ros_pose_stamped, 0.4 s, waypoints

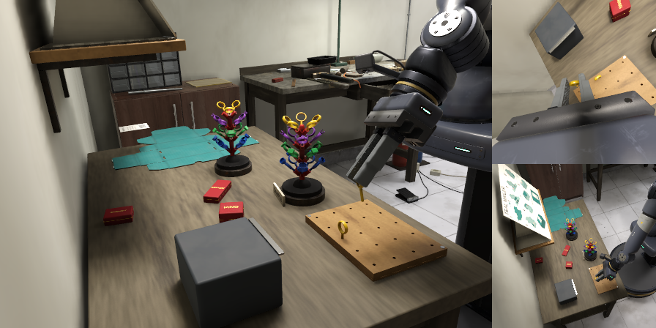R 562 189 936, 64 -7 -76, -39 -89 -25, 21. Base. Camera 917 552 1151, -41 -84 -36, -89 46 -6
pose: {position: {x: 0.5619, y: 0.1887, z: 0.9364}, orientation: {x: -0.909, y: 0.233, z: -0.340, w: 0.051}}
gripper: {position: 0.0211}
base: {forward: 0.0000, left: 0.0000, turn_left: 0.000}

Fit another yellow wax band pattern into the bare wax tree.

pose: {position: {x: 0.5511, y: 0.0953, z: 0.9871}, orientation: {x: -0.767, y: 0.583, z: -0.231, w: 0.137}}
gripper: {position: 0.0201}
